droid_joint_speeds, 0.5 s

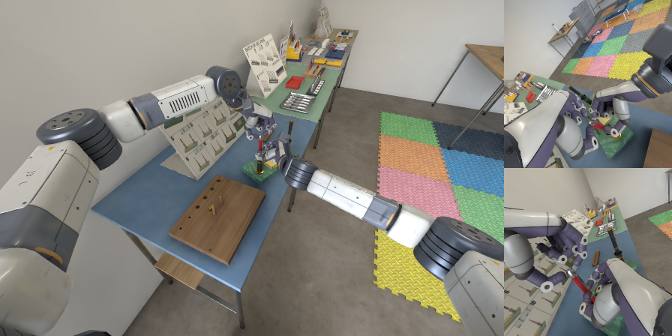R joints 63 18 -79 83 8 -37 136, 682 107 896, 29 85 -44, 95 -32 0, 2, tips 17 33 107, 19 55 109, 6 45 63, -10 43 56, -22 42 51. L joints 87 32 -82 72 93 -59 -10, 682 105 954, -1 -2 -100, -66 75 -1, 9, tips 18 -30 106, 18 -64 108, 6 -43 73, -10 -40 63, -21 -40 57. Torso joints 632. Head 12 44. Camera 130 17 1348, 71 15 -69, 20 -98 0

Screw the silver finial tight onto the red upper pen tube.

[0.00, 0.00, 0.00, 0.00, 0.00, 0.00, 0.00, 1.00, -0.002, -0.001, 0.002, 0.000, -0.002, -0.002, 0.000, 0.000, 0.000, 0.000, 0.000, 0.000, 0.000, 0.000, 0.000, 0.14, -0.11, -0.21, 0.36, -1.08, -0.51, 2.39, 0.91, 0.000, 0.000, 0.000, 0.000, 0.000, 0.000, 0.000, 0.000, 0.000, 0.000, 0.000, 0.003, -0.001, 0.001, 0.003, -0.002, 0.00, 0.00]
